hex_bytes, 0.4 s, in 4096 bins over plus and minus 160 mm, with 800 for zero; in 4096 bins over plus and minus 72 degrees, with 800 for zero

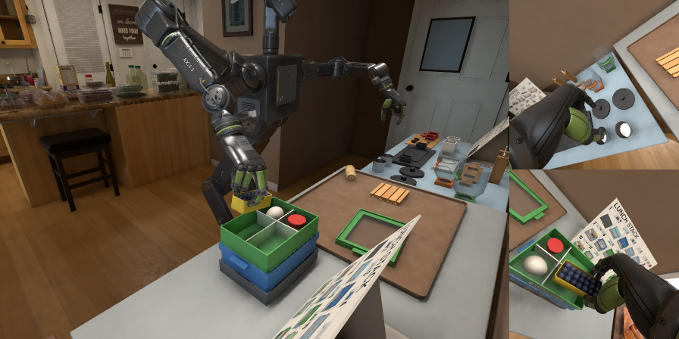R -19 308 552, -13 98 -13, 73 1 -68, 37, tips 16 20 124, 24 71 125, 6 72 125, -10 43 56, -22 42 51. L 613 295 1228, -5 100 3, -82 -6 57, 29, tips 15 -16 124, 15 -77 125, 6 -44 74, -10 -40 66, -22 -39 60. Base. Camera 512, 0 40 92, 100 0 0

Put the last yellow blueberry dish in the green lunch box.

7DD81196A8287DC813C638008008008008008008008008008008008008008008007FB803801800800800B34800800800800800800800800800800800800800800800800800800
